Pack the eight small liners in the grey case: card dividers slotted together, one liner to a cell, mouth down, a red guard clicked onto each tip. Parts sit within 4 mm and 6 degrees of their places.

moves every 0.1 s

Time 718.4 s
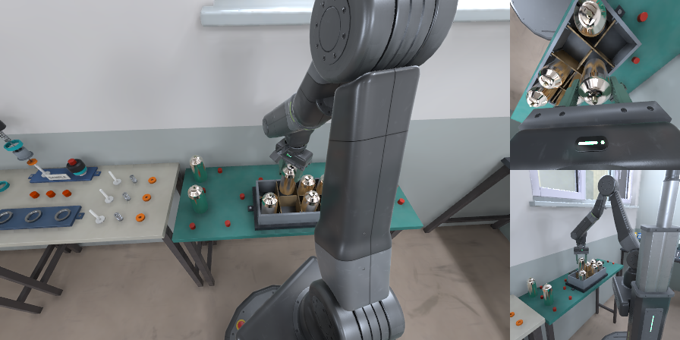C549 R526651368500600500425500567055e526519311

R500539499
R501528499500500500500
R501515499500500500519
R501506499
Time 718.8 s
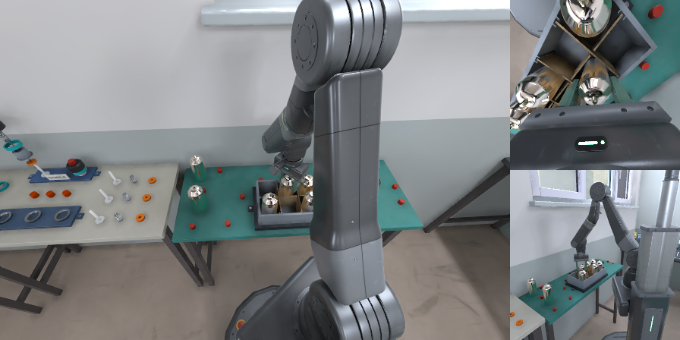C549 R526664368500600500425500567055e523525321

hold
hold
hold
hold
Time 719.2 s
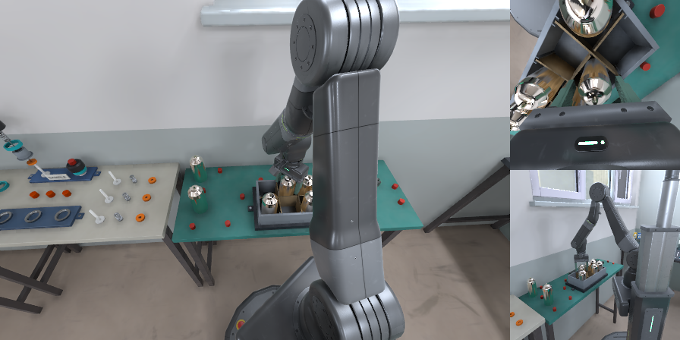C549 R526664368500600500425500567074e523525322

R500497499
R500484499
R499469499
R493460501
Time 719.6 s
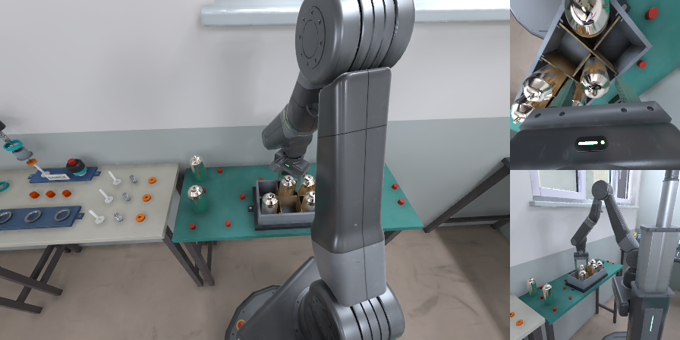C549 R526657368500600500425500567074e524522316

R484459504
R470471509
R457486513
R451496515
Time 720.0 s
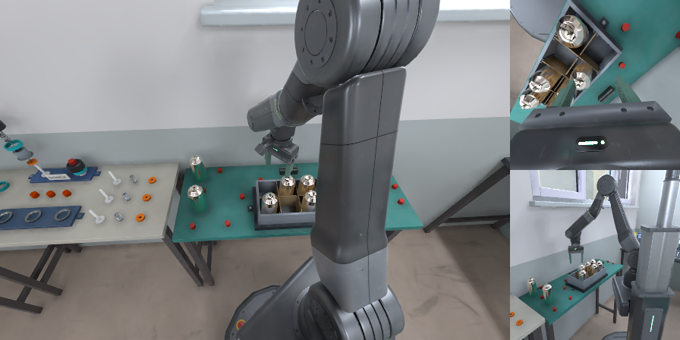C549 R513645372500600500425500567074e521519309

R450500515
R451501515
R451501515
R451502515
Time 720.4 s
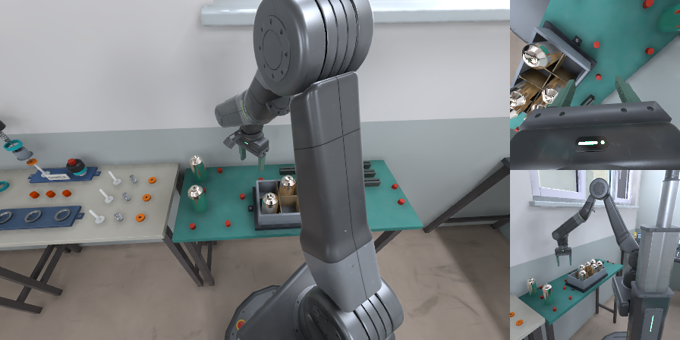C549 R493645378501600500425501567074e510524313

R451502515
R451501515
R451501515
R451502515
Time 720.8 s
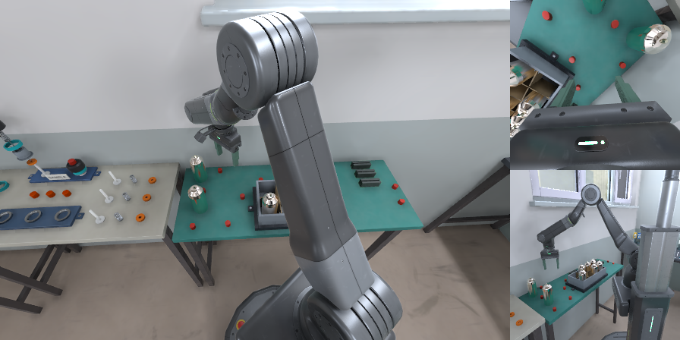C549 R468646386501600500425501567074e498531318

R451502515
R452502515
R453503515
R460504513
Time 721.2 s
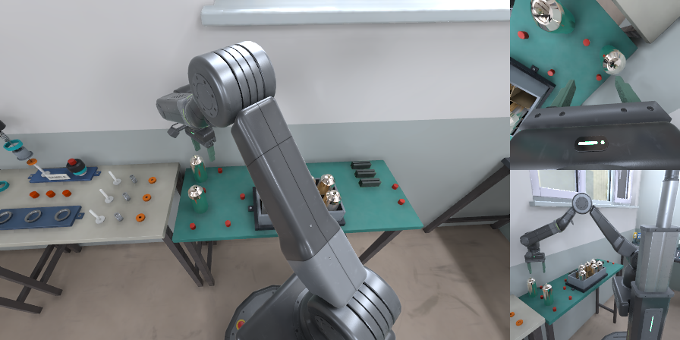C549 R447647393501600500425501567074e487542323

R469505509
R484502505
R496500501
hold
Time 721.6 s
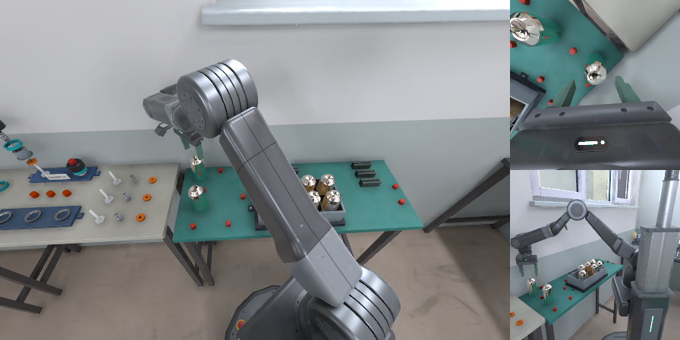C549 R438649396500600500425500567074e482548325

hold
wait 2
R502499500
R502499501
hold
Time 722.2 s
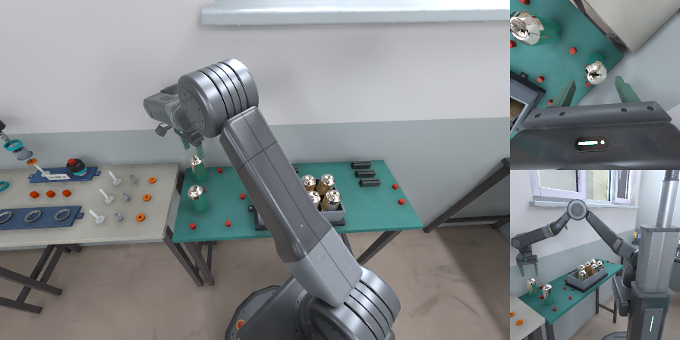C549 R438648396500600500425500567074e482548325

hold
hold
R501510499
R501522499
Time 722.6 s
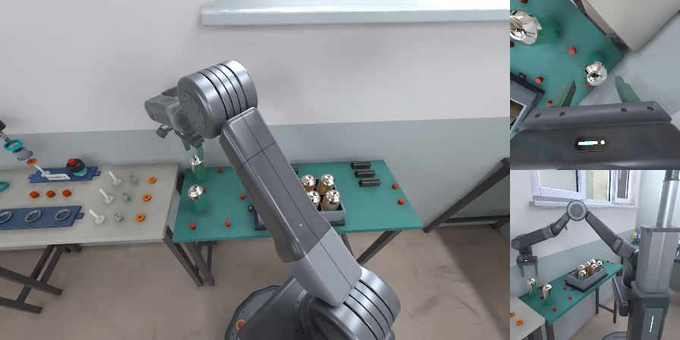C549 R438650396500600500425500567074e481549326

R501531500
R501534500
R501527499
R501517499
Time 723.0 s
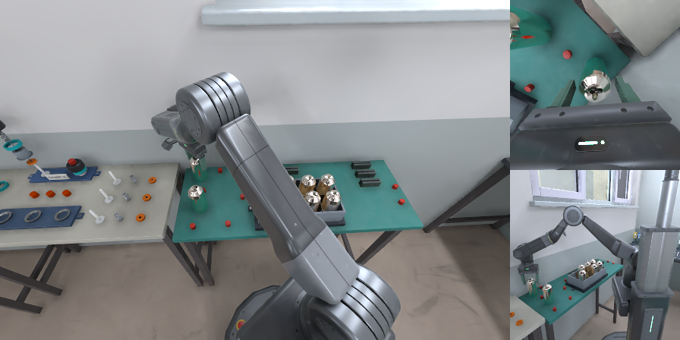C549 R438665396500600500425500567074e479555329

R501507500
R502502500
hold
R501499499500500500476
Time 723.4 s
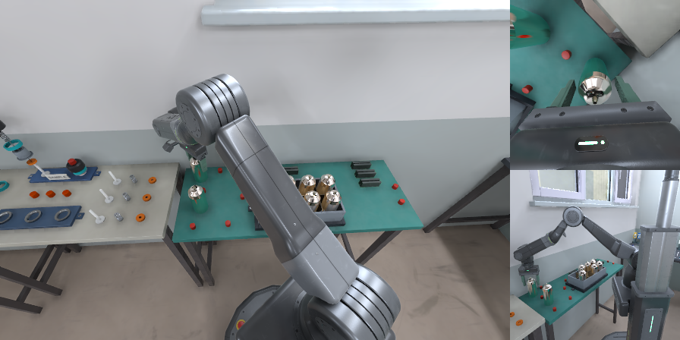C549 R438666396500600500425500567074e478556329

hold
hold
hold
R502497499
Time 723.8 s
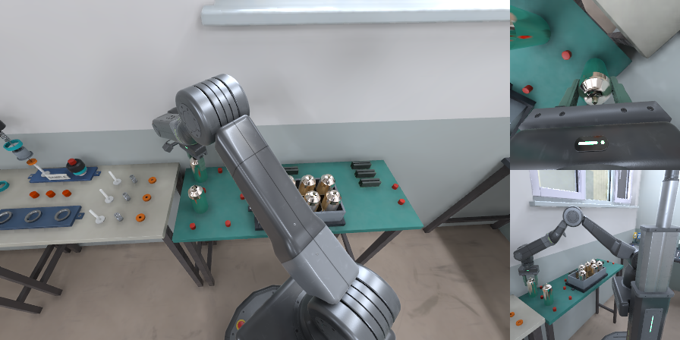C549 R438666396500600500425500567055e478556329

R506487498
R513476495500500500495
R527474489
R540479484
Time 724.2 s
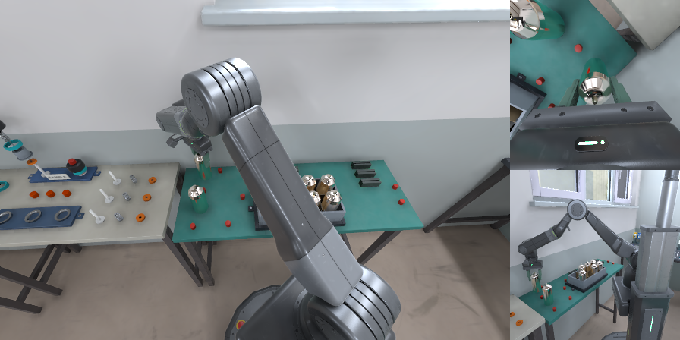C549 R447657392500600500425500567055e483548326

R546482482
R546484481
R546484480
R546484481
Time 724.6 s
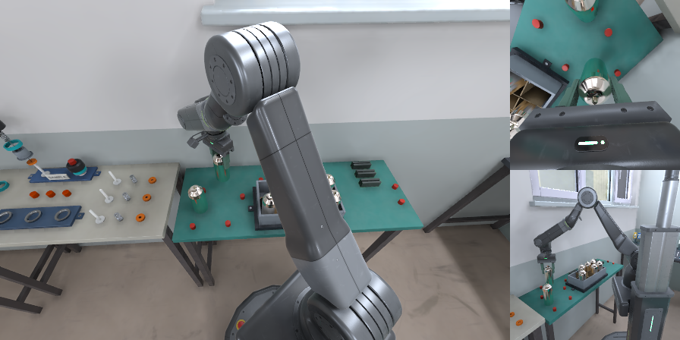C549 R467650384500600500425500567055e495534320

R546484481
R546484481
R547487481
R547492480
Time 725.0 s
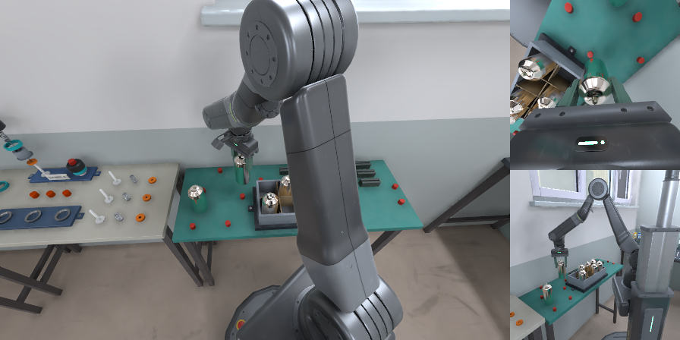C549 R487644376500600500425500567055e508524312

R547496480
R547498481
R540499483
R531499487
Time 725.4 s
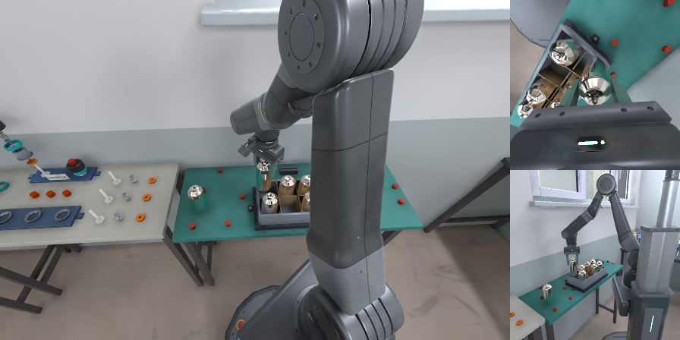C549 R506644368500600500425500567055e518518306

R517499493
R505499497
hold
hold
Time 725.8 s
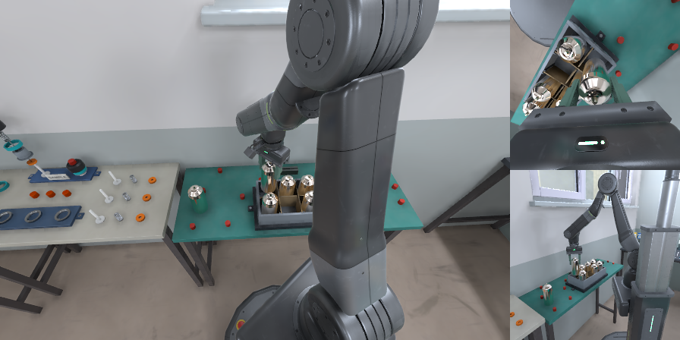C549 R509644367500600500425500567055e520517305

hold
hold
R501515500
R500531500
R500540500
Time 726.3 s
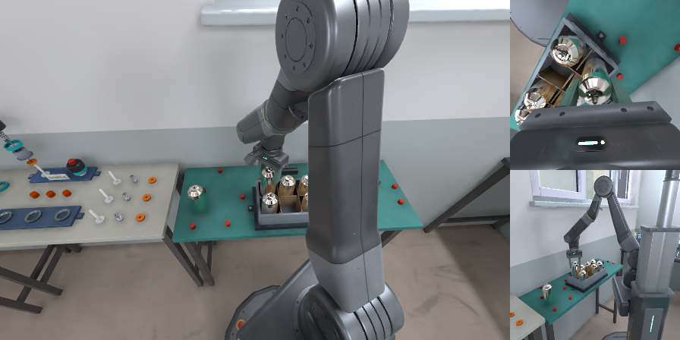C549 R508653367500600500425501567055e517520310

R501539499
R501529499
R501516499501500501520
R501506499
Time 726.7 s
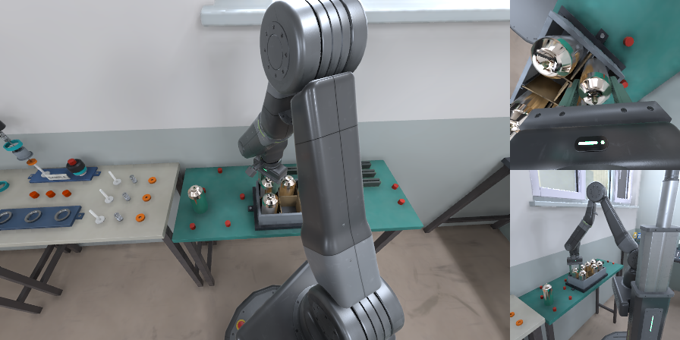C549 R509664367500600500425500566055e513526319

R501501499500500500500
hold
hold
R500499499
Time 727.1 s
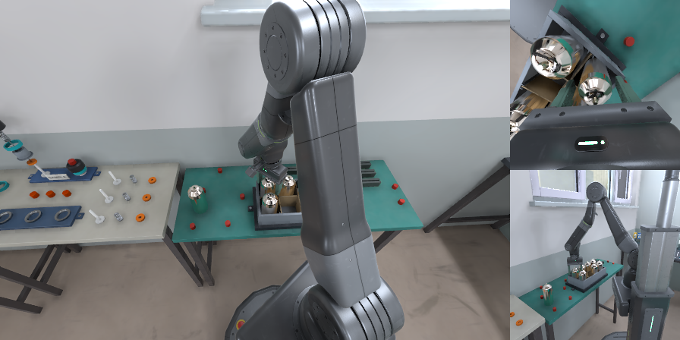C549 R509664367500600500425500567075e513526319

R500496499
R501485499
R499473499
R492465498
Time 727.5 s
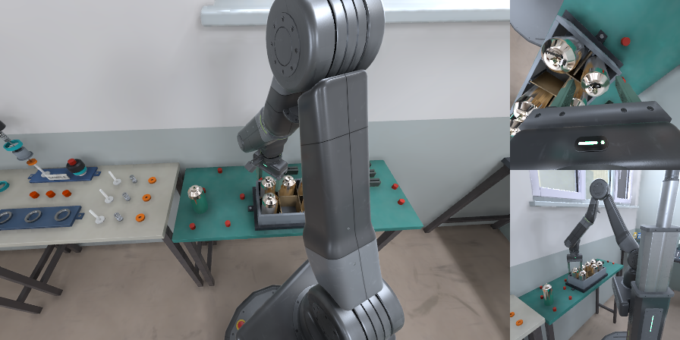C549 R508656367500600500425500567075e515523315

R481464497
R468475496
R457487494
R452496493
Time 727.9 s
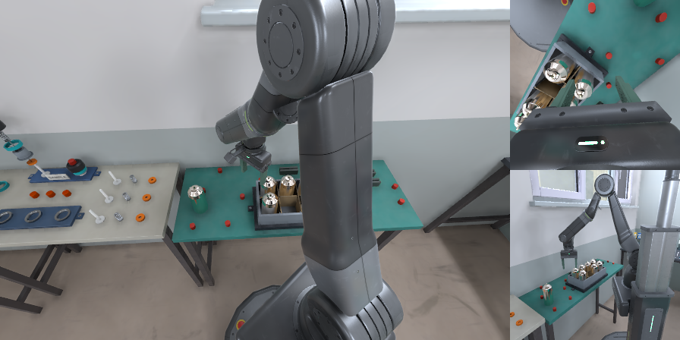C549 R492647365500600500425500566075e513519306

R452500493
R453502493
R453501493
R453501493
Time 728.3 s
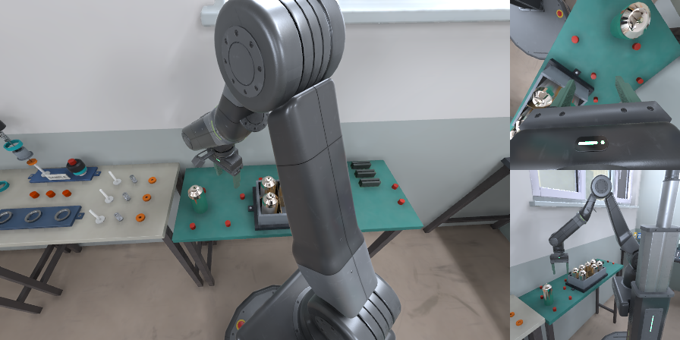C549 R470648362500600500425500567075e502522305

R452501494
R453501494
R454501494
R462501494
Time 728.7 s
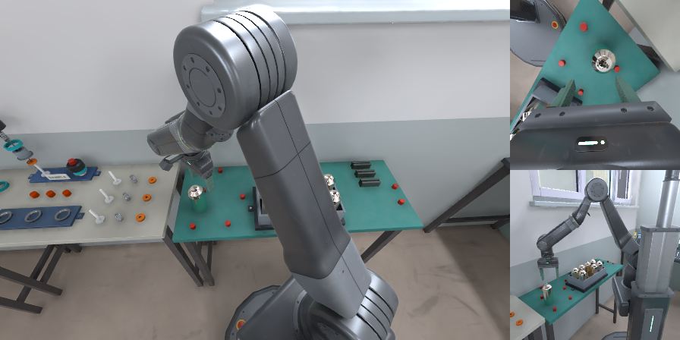C549 R450648360500600500425500567075e492527304

R471501496
R485500498
hold
hold
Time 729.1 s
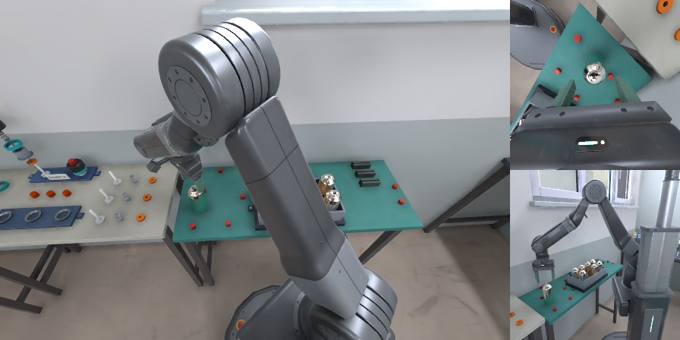C549 R444649359500600500425500567075e487529304

R502499500
R501502500
R502519500
R503536500
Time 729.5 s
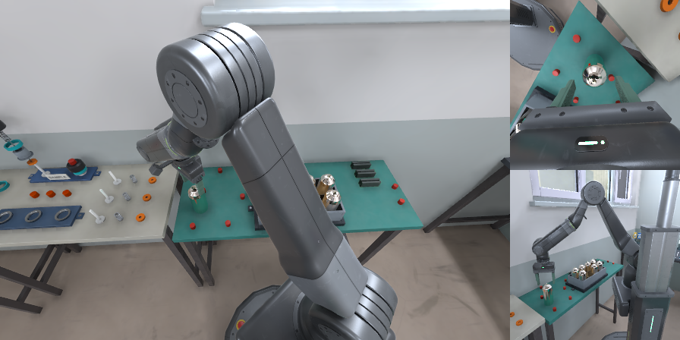C549 R444655359500600500425500566075e486531305

R502539500
R502532499
R502517499
R501505500
